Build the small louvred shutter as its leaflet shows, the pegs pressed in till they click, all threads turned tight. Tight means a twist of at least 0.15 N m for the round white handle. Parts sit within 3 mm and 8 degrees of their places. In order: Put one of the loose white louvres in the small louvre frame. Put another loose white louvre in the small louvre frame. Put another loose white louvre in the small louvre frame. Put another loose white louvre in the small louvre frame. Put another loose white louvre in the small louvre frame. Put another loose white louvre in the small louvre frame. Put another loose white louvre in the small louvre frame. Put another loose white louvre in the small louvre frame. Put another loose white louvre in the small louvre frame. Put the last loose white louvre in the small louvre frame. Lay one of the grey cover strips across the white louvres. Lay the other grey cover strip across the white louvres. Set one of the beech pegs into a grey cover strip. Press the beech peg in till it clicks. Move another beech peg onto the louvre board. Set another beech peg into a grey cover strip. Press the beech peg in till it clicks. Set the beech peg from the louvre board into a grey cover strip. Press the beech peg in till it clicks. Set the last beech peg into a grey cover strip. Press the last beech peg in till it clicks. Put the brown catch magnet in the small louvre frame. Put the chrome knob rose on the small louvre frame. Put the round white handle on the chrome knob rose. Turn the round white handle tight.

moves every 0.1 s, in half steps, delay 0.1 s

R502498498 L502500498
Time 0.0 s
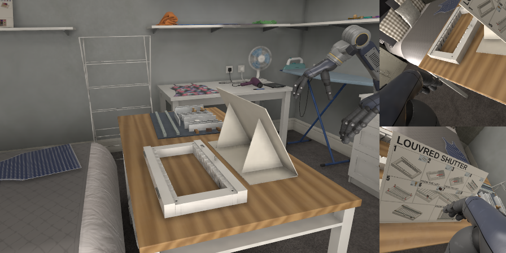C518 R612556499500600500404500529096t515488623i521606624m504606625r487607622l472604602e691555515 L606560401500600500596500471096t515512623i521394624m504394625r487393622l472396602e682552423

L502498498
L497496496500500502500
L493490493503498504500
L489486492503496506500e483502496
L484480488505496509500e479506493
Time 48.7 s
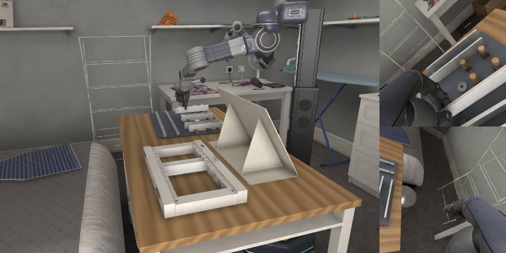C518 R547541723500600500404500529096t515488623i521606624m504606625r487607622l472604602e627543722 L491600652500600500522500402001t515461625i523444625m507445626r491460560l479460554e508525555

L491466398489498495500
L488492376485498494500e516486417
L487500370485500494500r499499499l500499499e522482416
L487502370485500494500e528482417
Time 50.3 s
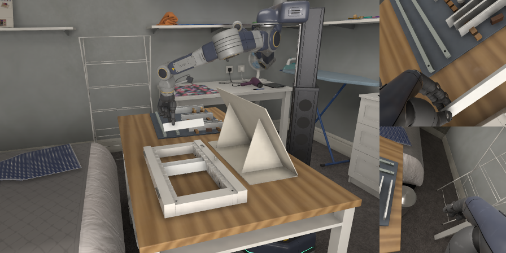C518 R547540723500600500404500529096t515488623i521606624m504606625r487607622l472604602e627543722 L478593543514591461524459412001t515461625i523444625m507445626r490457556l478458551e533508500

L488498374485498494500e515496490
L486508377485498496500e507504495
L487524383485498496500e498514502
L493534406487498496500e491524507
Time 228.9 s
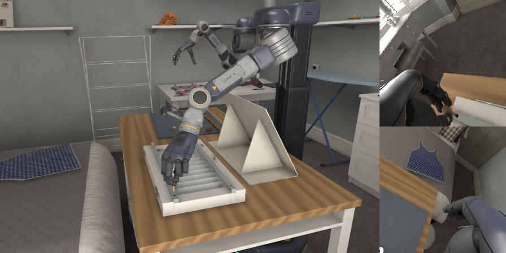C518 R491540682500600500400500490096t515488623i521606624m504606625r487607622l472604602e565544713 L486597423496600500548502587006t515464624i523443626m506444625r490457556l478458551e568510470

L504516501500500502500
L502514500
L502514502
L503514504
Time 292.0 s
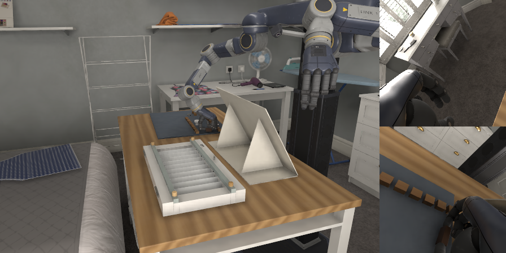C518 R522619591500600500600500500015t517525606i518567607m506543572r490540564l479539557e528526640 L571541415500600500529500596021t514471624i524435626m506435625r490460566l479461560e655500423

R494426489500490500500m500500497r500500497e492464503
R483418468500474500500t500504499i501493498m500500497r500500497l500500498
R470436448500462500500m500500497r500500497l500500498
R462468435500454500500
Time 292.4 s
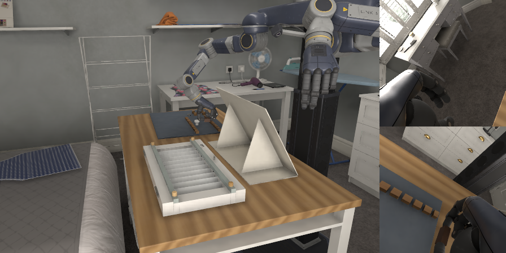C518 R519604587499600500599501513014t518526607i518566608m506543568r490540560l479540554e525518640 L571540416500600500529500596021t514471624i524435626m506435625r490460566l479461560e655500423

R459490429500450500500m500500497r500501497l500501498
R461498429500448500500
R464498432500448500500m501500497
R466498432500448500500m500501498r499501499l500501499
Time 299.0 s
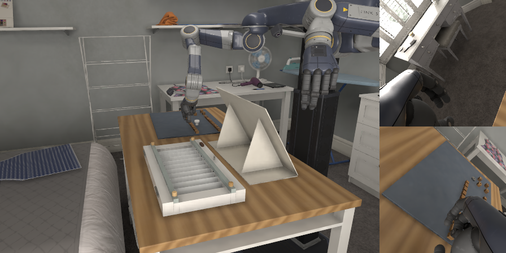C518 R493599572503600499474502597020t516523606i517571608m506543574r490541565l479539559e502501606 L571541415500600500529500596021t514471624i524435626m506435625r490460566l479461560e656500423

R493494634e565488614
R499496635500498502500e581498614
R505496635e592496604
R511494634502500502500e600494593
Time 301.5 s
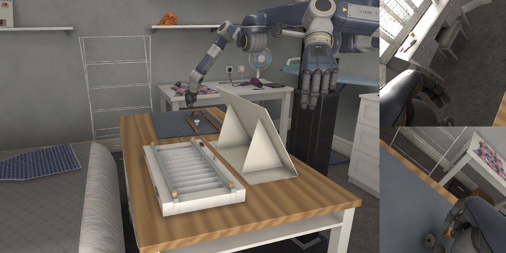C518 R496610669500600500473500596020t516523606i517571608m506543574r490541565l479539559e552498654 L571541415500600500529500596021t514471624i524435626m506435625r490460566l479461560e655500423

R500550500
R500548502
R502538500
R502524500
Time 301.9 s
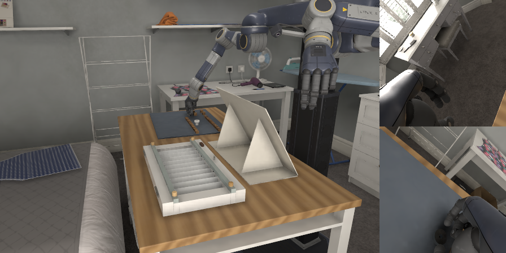C518 R496620669500600500473500596020t516523606i517571608m506543574r490541565l479539559e550506654 L571540415500600500529500596021t514471624i524435626m506435625r490460566l479461560e655500423

R502512500
hold
Ri499502501
hold
Rt501504501i500497502
Ri500496501
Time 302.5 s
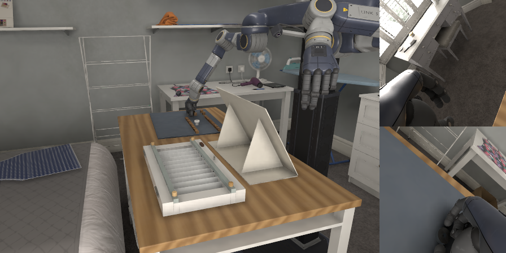C518 R496622669500600500473500596019t516523606i517570607m506543574r490541565l479539559e549508654 L571541415500600500529500596021t514471624i524435626m506435625r490460566l479461560e655500423

hold
Rt501504500i501495500
hold
Ri500495501
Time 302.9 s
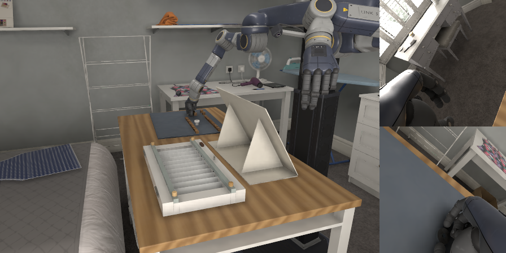C518 R496621669500600500473500596015t517525606i517567607m506543574r490541565l479539559e549508654 L571541415500600500529500596021t514471624i524435626m506435625r490460566l479461560e655500423

Ri500496501
R502506500t500503500i500495501
Rt500500499i500499500
Rt500502499i500498499m500500499r500500499l500500499
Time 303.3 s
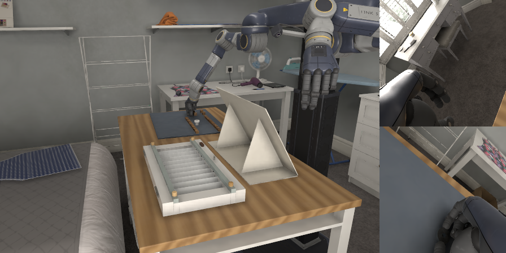C518 R496621670500600500473500596011t517527607i518564608m506543574r490541565l479539559e549508654 L571541415500600500529500596021t514471624i524435626m506435625r490460566l479461560e655500423

Rt500503499i500497499m500500497r500500497l501500497
R504502497t500504499m500500497
R502496498i501496499m500500497r500500497l501501497
R502490498i501495499m500500497r500500497
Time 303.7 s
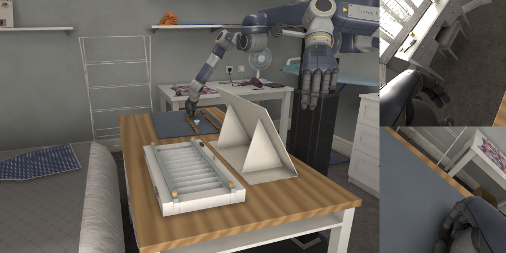C518 R496621669500600500473500596010t517529606i518564607m506543571r490541563l479539557e549508654 L571541415500600500529500596021t514471624i524435626m506435625r490460566l479461560e655500423

R502480500m500500497l500500498
R502454500m500500497r500500497l500500498
R501432494500502500500
R500416470500510500500m500501498r500501498l500501498e505440495
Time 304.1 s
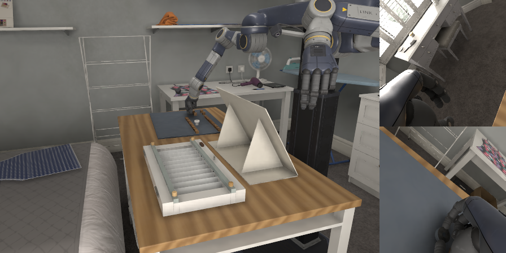C518 R496616669500600500473500596009t518529606i518564608m506543567r490541560l479540554e550503654 L571540415500600500529500596021t514471624i524435626m506435625r490460566l479461560e655500423

R495416438500522500500
R488446405500534500500
R482480377500542500500
R481496365500546498500
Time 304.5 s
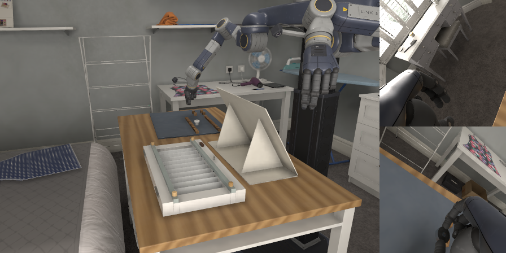C518 R494600656499600500488500599010t518529606i518564608m506544566r490541558l479541552e547493652 L571540415500600500529500596021t514471624i524435626m506435625r490460566l479461560e655500423

R483498365498548498500
R485498365498548500500
R487498367500548500500
R491498366500546498500
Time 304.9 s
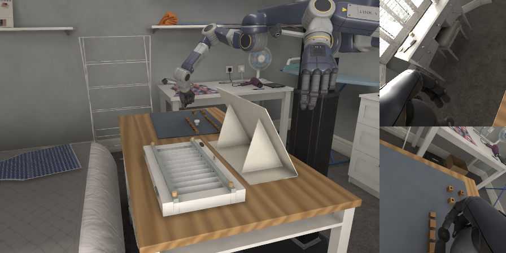C518 R490599627499600500524500597010t518529606i518564608m506544565r490541558l479541552e528501642 L571541415500600500529500596021t514471624i524435626m506435625r490460566l479461560e655500423

R495498365500546498500
R499498367498548500500
R505498368498548500500e451548426
R511496369500548500500e457538423
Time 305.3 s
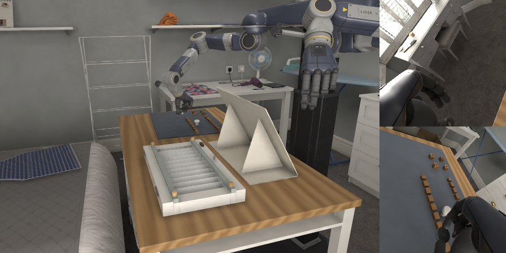C518 R488599597500600500557500582010t518529606i518564608m506544565r490541558l479541552e512511627 L571541415500600500529500596021t514471624i524435626m506435625r490460566l479461560e655500423

R517496368500548500500e460518419
R524498369498548500500e466514420
R528498371498548500500e478524430
R534496374498548500500
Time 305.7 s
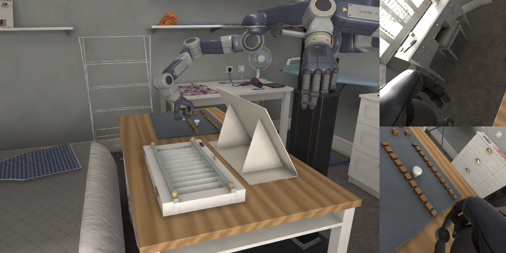C518 R492598564500600501585499552010t518529606i518564608m506544565r490541558l479541552e502519605 L571541415500600500529500596021t514471624i524435626m506435625r490460566l479461560e656500423

R541498375498546502500
R545498376498546502500
R549496378498548500500
R551496379498548500500i501494497m500500499r499501499l500501500
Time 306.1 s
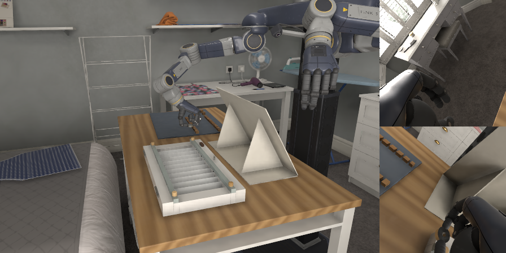C518 R499598539500600501597500523010t518529606i518564608m506544565r490541558l479541552e500523595 L571541415500600500529500596021t514471624i524435626m506435625r490460566l479461560e656500423

R552498381498546502500
R552498381496546503500
R553500379496548503500
R550508382498548502500
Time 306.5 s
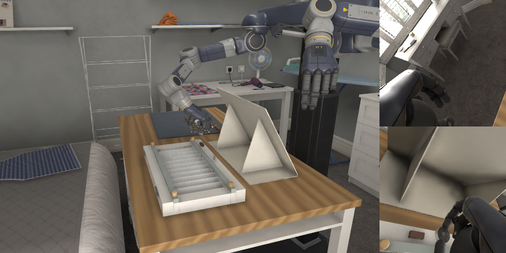C518 R512597508500600501599500483010t518529606i518564608m506544565r489542557l478542552e500527579 L571541415500600500529500596021t514471624i524435626m506435625r490460566l479461560e656500423

R541516389498546500500
R526528415496536501500
R511534448496524503500
R501522478496514503500
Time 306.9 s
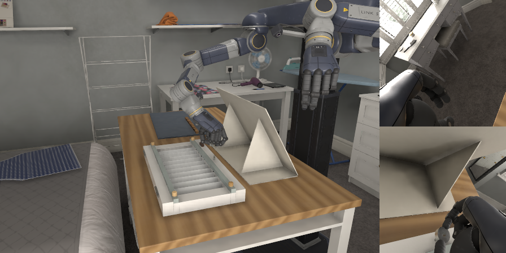C518 R520602487501600501589500455010t518529606i518564608m506544565r489542557l478542552e503531567 L571541415500600500529500596021t514471624i524435626m506435625r490460566l479461560e656500423

R499508496
R498500502
hold
hold
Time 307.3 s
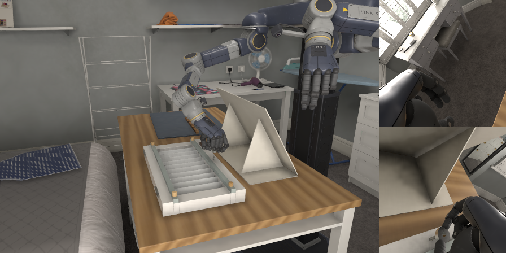C518 R520604485501600500587500451010t518529606i518564608m506544565r489542557l478542552e503532567 L571541415500600500529500596021t514471624i524435626m506435625r490460566l479461560e656500423

hold
R499498504
hold
hold
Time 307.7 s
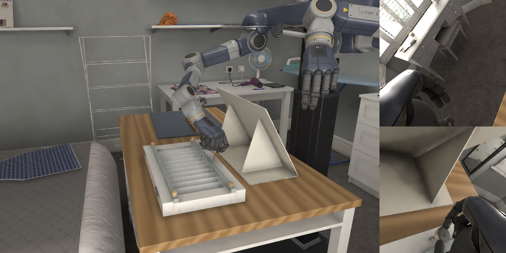C518 R520604485500600500587500451010t518529606i518564608m506544565r489542557l478542552e503532568 L571541415500600500529500596021t514471624i524435626m506435625r490460566l479461560e656500423

hold
R501508510498500500500
R502516514496500499500
R501516510
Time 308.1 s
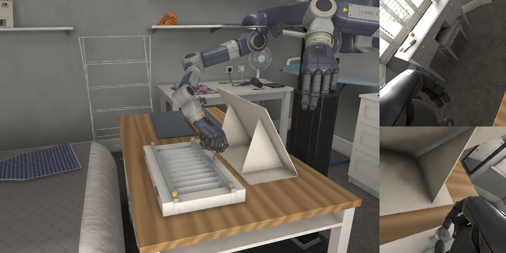C518 R520605485500600500587500451010t518529606i518564608m506544565r489542557l478542552e503532568 L571541415500600500529500596021t514471624i524435626m506435625r490460566l479461560e656500423

R502512502
R502508498
R503506495
R504504497
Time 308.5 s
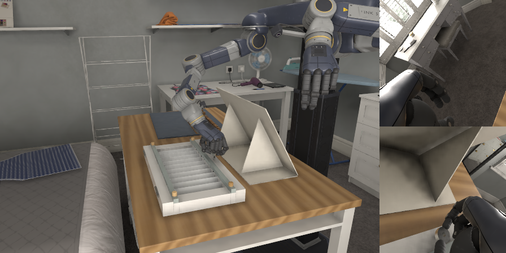C518 R520608486501600498587498451010t518529606i518564608m506544565r489542557l478542552e504534569 L571541415500600500529500596021t514471624i524435626m506435625r490460566l479461560e656500423

R502504500
R500504502
R501502504
hold
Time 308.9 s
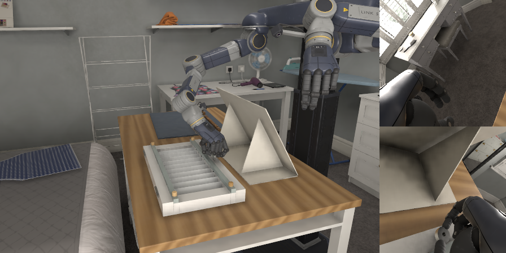C518 R520609485501600498587498451010t518529606i518564608m506544565r489542557l478542552e504535568 L571541415500600500529500596021t514471624i524435626m506435625r490460566l479461560e656500423

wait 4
R503500504
hold
hold
hold
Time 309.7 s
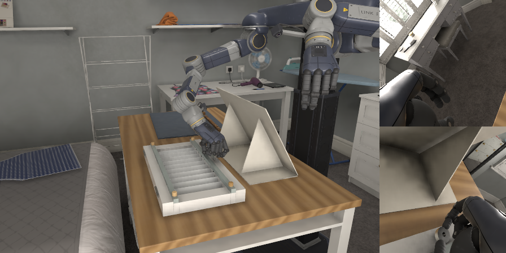C518 R520609485501600498587498451010t518529606i518564608m506544565r489542557l478542552e504535568 L571541415500600500529500596021t514471624i524435626m506435625r490460566l479461560e656500423

R500502502
R500506502
R502508502
R500506502
R501504504
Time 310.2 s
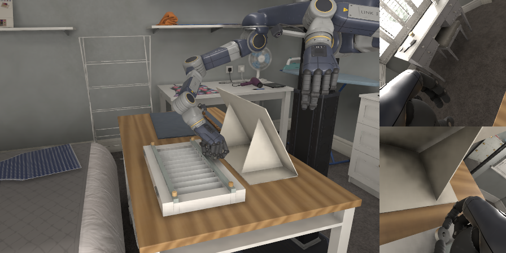C518 R520611485501600498587498451010t518529606i518564608m506544565r489542557l478542552e504536568 L571541415500600500529500596021t514471624i524435626m506435625r490460566l479461560e656500423

Rt499501500
hold
hold
Ri500497499
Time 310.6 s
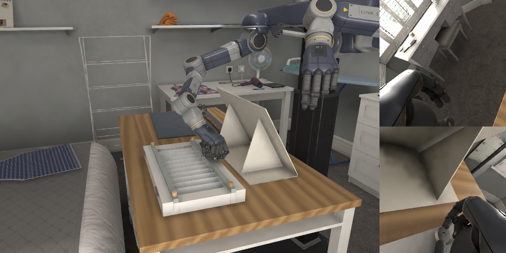C518 R520611485501600498587498451010t518529606i518564608m506544565r489542557l478542552e504536568 L571541415500600500529500596021t514471624i524435626m506435625r490460566l479461560e656500423

Rt500500499i500500501
Rt500498500i500502500
Rt500497501i500503500
R500500502t500495502i500504499
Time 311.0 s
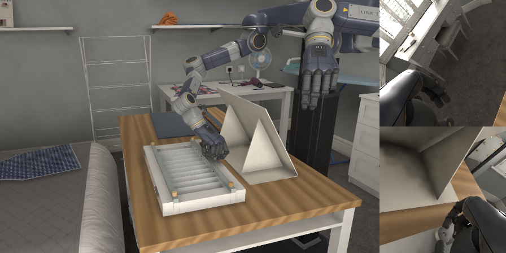C518 R520611485501600498587499451011t518529606i518565609m506544565r489542557l478542552e504536568 L571541415500600500529500596021t514471624i524435626m506435625r490460566l479461560e656500423

Rt499492501i499507499m500500502r500500502l500500502
Rt499491501m500499506l500499504
Rt498491501m500500506r500498506
Rt498492501m500500506l501498503
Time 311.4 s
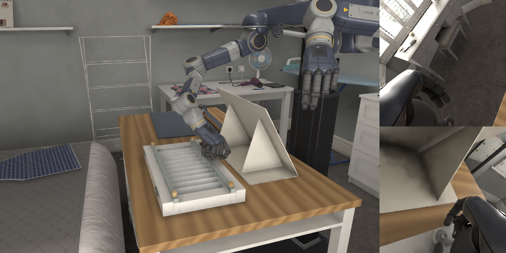C518 R521611485501600498587498451018t518525606i517572608m506544567r490542559l478541554e505536568 L572541415500600500529500596021t514471624i524435626m506435625r490460566l479461560e656500423

Rt498492501m500500504r500501503l501499503
R492484503t498492501r500500502l501499503
R492456503t499492501r500500502
R496434503t500499500m500500501
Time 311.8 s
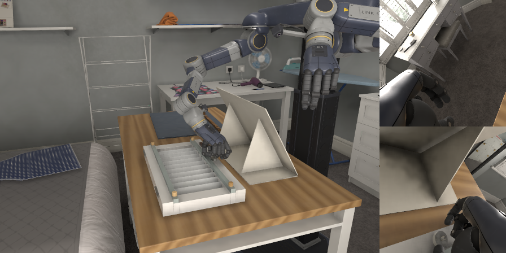C518 R521610485501600499587499451024t517519607i517573608m506543573r490541564l478539558e504535568 L572541415500600500529500596021t514471624i524435626m506435625r490460566l479461560e655500423

R503432504t501504499r500500501
R505448503t500505499
R502476502
Rt500502500
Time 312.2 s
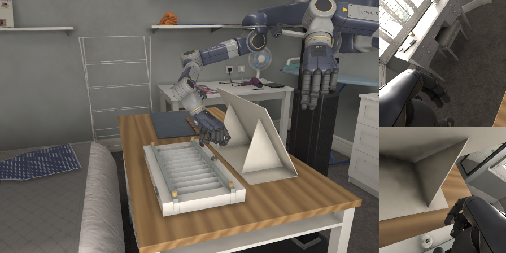C518 R520597485501600498587499451024t517519606i517573608m506543574r490541565l479539559e501528570 L571541415500600500529500596021t514471624i524435626m506435625r490460566l479461560e656500423

R500500502
hold
Rt500500501i500501502
Rt501495509i500508511m499501512
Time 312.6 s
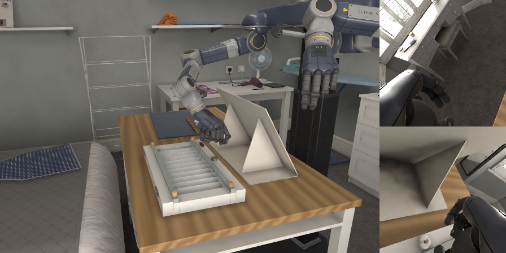C518 R520596485501600498587498451022t517521606i517573608m506543574r490541566l479539559e501528570 L571541415500600500529500596021t514471624i524435626m506435625r490460566l479461560e656500423

Rt502484516i501520517m499510532
Rt499474515i505527513m499538546
Rt498474507i506519505m501559535
Ri503510499m501550516
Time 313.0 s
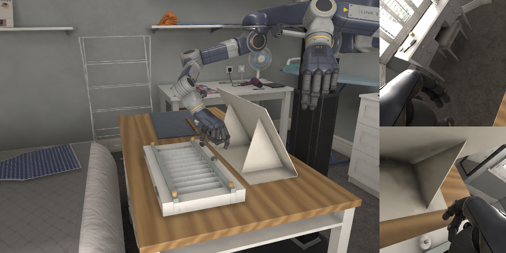C518 R520596485501600498587498451056t518505623i518596625m505556610r490541566l479539559e501528570 L571541415500600500529500596021t514471624i524435626m506435625r490460566l479461560e656500423

Rt499494499i503504499m501526501
Rt499497499m501508499
hold
Rm500501500
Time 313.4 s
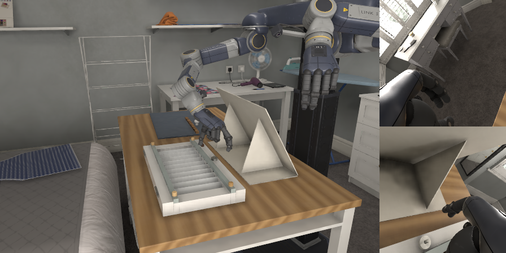C518 R520596485501600498587498451096t515489623i523605624m506605625r490541566l479539559e501528570 L571541415500600500529500596021t514471624i524435626m506435625r490460566l479461560e656500423

hold
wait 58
R496498543500494500500t500510502i500496501m500495500
R492498588500486500500t500518502i500488501m500488500
R489500617500482500500t500516501i500487501m500488500
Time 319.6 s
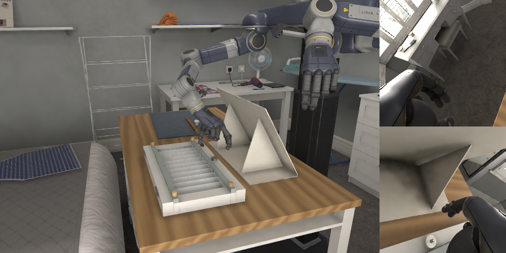C518 R519596494501600498590499456088t515497625i524600626m506600625r490541566l479539559e500528578 L571541415500600500529500596021t514471624i524435626m506435625r490460566l479461560e656500423

R487500631500478500500t500511500i500489500m500488500
R487500635500476502500t500511500i500489500m500488500e508498600
R487500635502476502500t500514500i500489500m500488500e516496599
R487500635502478500500t500506500i500489500m500488500
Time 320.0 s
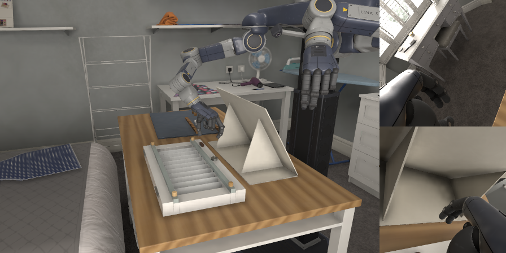C518 R517596520500600498595499469059t515511625i523586626m506586625r490541566l479539559e501527595 L571541415500600500529500596021t514471624i524435626m506435625r490460566l479461560e656500423

R485500636502478500500t500503500i500489500m500489500
R485500637502478500500t500502500i500495500m500495500
R485500637502476500500i500496500m500497500
R485500637502476500500t500503500
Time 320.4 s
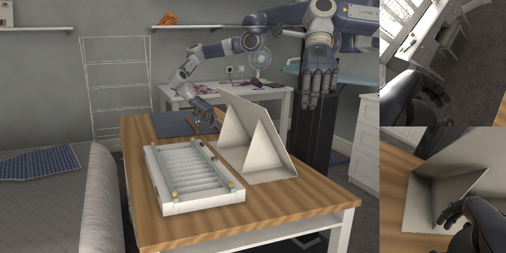C518 R514596549500600498599499485042t515518625i524575626m506575625r490541566l479539559e508524617 L571541415500600500529500596021t514471624i524435626m506435625r490460566l479461560e656500423

R485500636502478500500t500503499i500497499m500497499
R485498636502478500500t500502500i500500499m500499500
R485500636502476502500i500501500
R487500635502476502500e550476551
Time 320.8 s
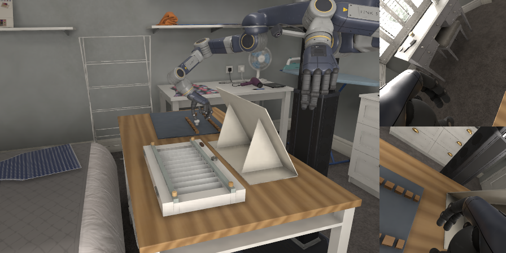C518 R510597583500600498600500505038t515521625i524573625m506573625r490541566l479539559e521516637 L571541415500600500529500596021t514471624i524435626m506435625r490460566l479461560e656500423

R487500635504476499500
R485506634504478499500
R486514627502478502500
R490522598502482502500
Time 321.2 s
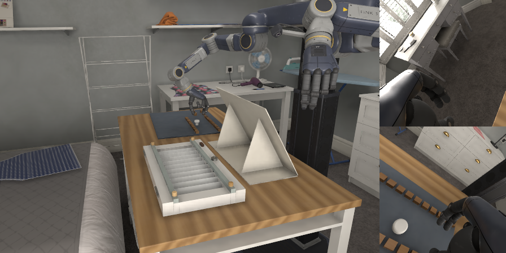C518 R508598608500600499598500520038t515521625i524574625m506573625r490541566l479539559e529512644 L571540415500600500529500596021t514471624i524435626m506435625r490460566l479461560e655500423

R493524566502488500500
R497516533
hold
R500500500
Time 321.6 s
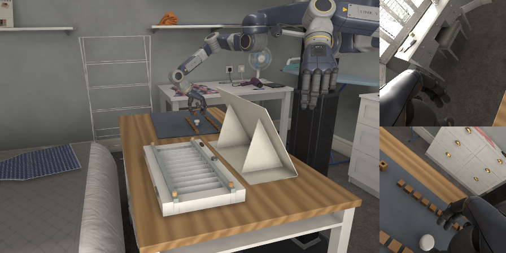C518 R507602620501600500596500527038t515521625i524574625m506573625r490541566l479539559e533511646 L571540415500600500529500596021t514471624i524435626m506435625r490460566l479461560e655500423

hold
hold
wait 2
R502500498
hold
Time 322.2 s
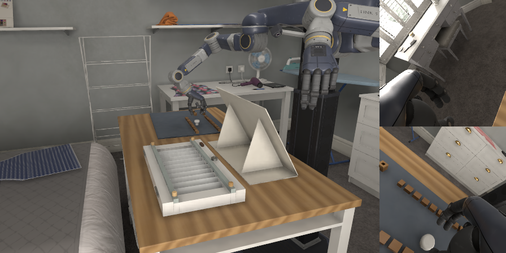C518 R507602620500600500596500527038t515521625i524574625m506573625r490541566l479539559e533511646 L571540415500600500529500596021t514471624i524435626m506435625r490460566l479461560e655500423

hold
hold
R500516502
R501534504
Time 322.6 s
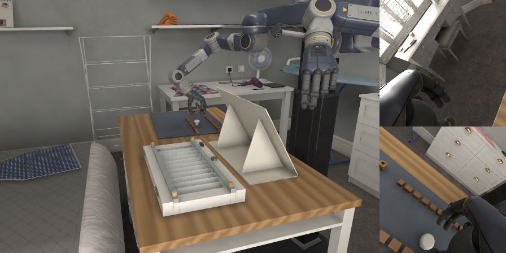C518 R507602620500600500596500527038t515521625i524574625m506573625r490541566l479539559e533511646 L571541415500600500529500596021t514471624i524435626m506435625r490460566l479461560e655500423

R500540502
R500538502500498502500
R502530502
R502520502
